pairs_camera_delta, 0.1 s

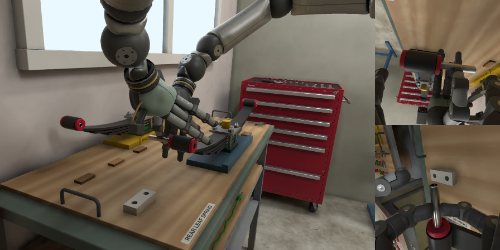R -65 37 658, -33 83 -44, 27 53 80, 5, tips 0 -14 129, 23 92 138, 0 9 131, -23 92 138. L -44 12 615, 24 61 76, -93 -9 36, 126, tips 0 76 145, 23 -102 130, 0 -74 147, -23 -103 129. Base. Camera 343, 5 -96 -26

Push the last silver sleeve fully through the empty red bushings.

R: position x=+1 y=+0 z=+0 grip=-5 thumb thumb_x=+0 thumb_y=+2 thumb_z=-1 index index_x=+0 index_y=+1 index_z=+0 middle middle_x=+0 middle_y=-5 middle_z=-3 ring ring_x=+0 ring_y=+0 ring_z=+0 | L: position x=+3 y=+11 z=+15 rotation rx=+0.2 ry=+0.3 rz=+0.4 thumb thumb_x=+0 thumb_y=+0 thumb_z=+0 index index_x=+0 index_y=-1 index_z=-1 middle middle_x=+0 middle_y=+0 middle_z=+0 ring ring_x=+0 ring_y=+0 ring_z=+0 | base forward=+0 left=+0 turn_left=+0.0
